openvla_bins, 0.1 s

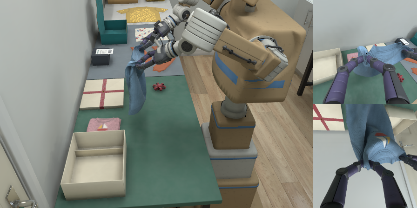R -66 -252 1202, -76 65 3, 30 40 -87, 1, tips 0 -7 147, 0 11 148. L -67 -161 1080, -78 23 58, 27 -72 64, 1, tips 0 10 147, 0 -8 148. Base. Camera 1694, -1 -80 -60

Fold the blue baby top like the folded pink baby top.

128 128 128 128 128 128 0 128 128 128 128 128 128 128 128 128 128 128 128 0 128 128 128 128 128 128 128 128 128
